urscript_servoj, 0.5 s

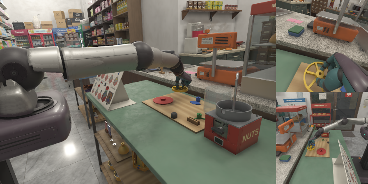R joints 3 90 70 33 95 -37 -128, 840 229 82, 6 40 -92, 99 -15 0, 11, tips 15 28 124, 15 64 125, 6 44 66, -10 40 58, -21 40 53. Torso joints 721. Base. Camera 128 -511 391, 45 84 -31, 87 -50 -7
servoj([0.0452, 1.5782, 1.2271, 0.5754, 1.6660, -0.6421, -2.2357])
rq_move(227)
set_thumb([0.015, 0.028, 0.124])
set_index([0.015, 0.064, 0.125])
set_middle([0.006, 0.044, 0.066])
set_ring([-0.010, 0.040, 0.058])
set_little([-0.021, 0.040, 0.053])
set_torso([0.721])
set_base([0.000, 0.000, 0.0000])

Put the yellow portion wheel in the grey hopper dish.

servoj([0.1028, 1.4499, 1.1468, 0.7403, 1.5866, -0.7035, -1.9534])
rq_move(255)
set_thumb([0.016, 0.038, 0.122])
set_index([0.016, 0.055, 0.123])
set_middle([0.006, 0.045, 0.063])
set_ring([-0.010, 0.042, 0.056])
set_little([-0.021, 0.041, 0.052])
